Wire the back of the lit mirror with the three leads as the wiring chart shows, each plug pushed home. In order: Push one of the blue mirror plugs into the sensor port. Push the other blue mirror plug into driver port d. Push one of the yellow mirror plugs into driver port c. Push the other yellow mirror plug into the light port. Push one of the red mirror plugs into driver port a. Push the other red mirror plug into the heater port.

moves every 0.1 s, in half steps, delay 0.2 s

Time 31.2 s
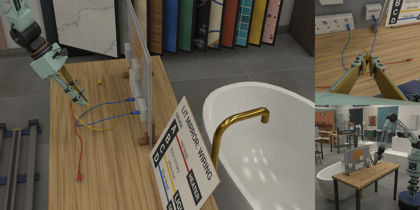C537 R426756596555583489484498401012e367574569

R583522582504466499500
R594522570506470498500
R602522558506476498500
R599518545506482498500
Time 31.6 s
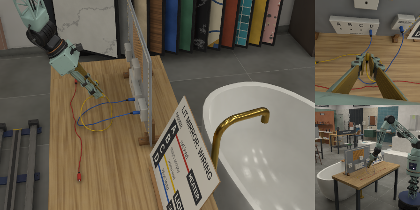C537 R440761615555583502508497400012e375580571

R586514533506490498500
R565508519
R542504510
R521502503502498496500
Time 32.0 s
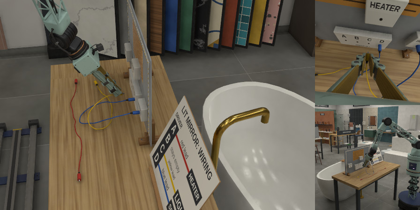C537 R458765623555583509518499402012e388587571

hold
hold
hold
hold
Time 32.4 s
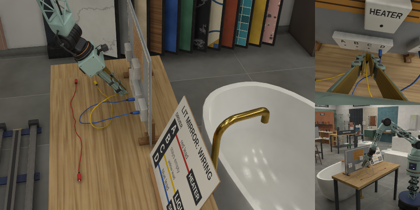C537 R462765624556582511519500402012e391589570

hold
hold
R510500502
R518500503
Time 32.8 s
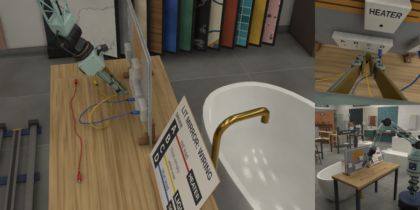C537 R462765624556582511519500402012e391589570

R519500505
R515500503
R515498503
R515500503
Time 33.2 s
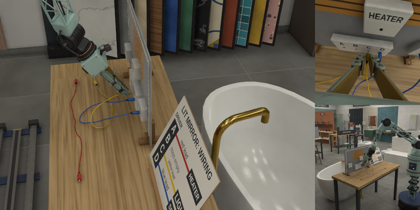C537 R465765625556582510519500402012e393589570

R514498504
R514500504502500499500
R517500504
R519500505
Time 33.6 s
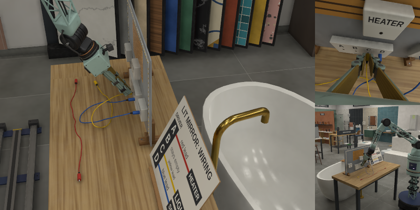C537 R467765625555583510519499402012e395590569

hold
hold
R504500502
R497500500
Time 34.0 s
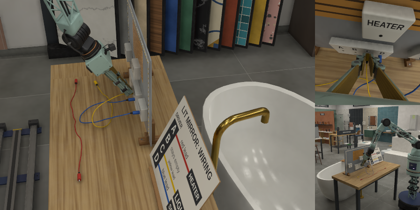C537 R468765625554583510519500402012e396590569

R496500501
hold
hold
R500500500
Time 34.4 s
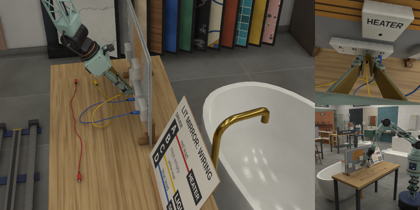C537 R468765625556582511519500402012e395590569

R503500500500500500523
hold
hold
hold
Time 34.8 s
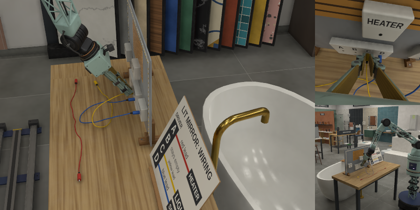C537 R468765625556582511519500402016e395590570

hold
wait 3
R490488498
R477476498500498500500
R460464502497488503500
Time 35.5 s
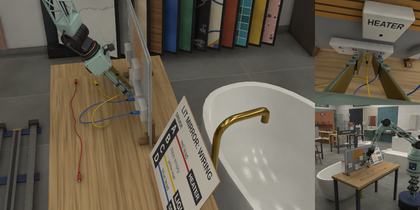C537 R468765625556582510519500402035e395590569

R450464508494478505500
R453472515491470508500
R460484520490464510500
R470498527492462512500
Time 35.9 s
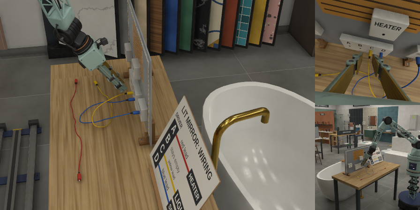C537 R460758626553584514530498405035e390583567

R475504526493462511500
R479508528495462509500
R483512527498462510500
R485510526498462510500
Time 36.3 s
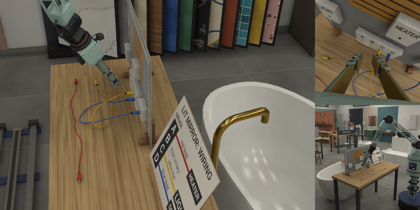C537 R453757632543588522554494416035e390579564

R483512527498462510500
R484510528500460510500
R486510527502460509500
R488510526502462509500
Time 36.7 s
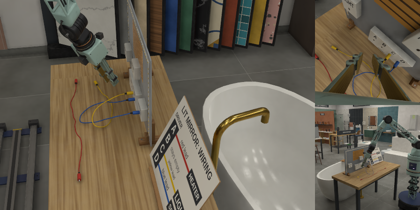C537 R449759637532590529575495434035e393580562

R484510528505462509500
R487508529506460508500
R489506527508460506500
R487508529508460506500
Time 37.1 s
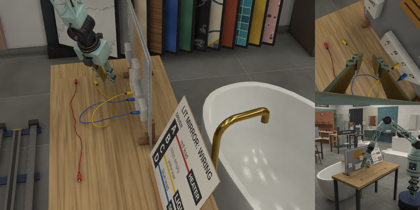C537 R446762642518591537590500457035e398582561

R487510529509462505500
R486512527509462505500
R483510527511462504500
R486510527513462503500
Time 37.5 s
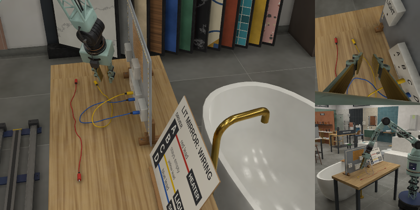C537 R443764648504590544599503483035e404586561

R486512527515462503500
R486512530515462503500
R484514531514462501500
R480520532516464500500
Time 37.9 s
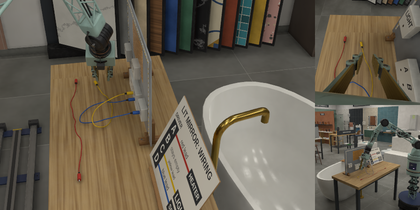C537 R439766653491586550599504511035e410592561

R480524535516466500500
R481532539514470501500
R480540542511478501500
R484538534508488501500
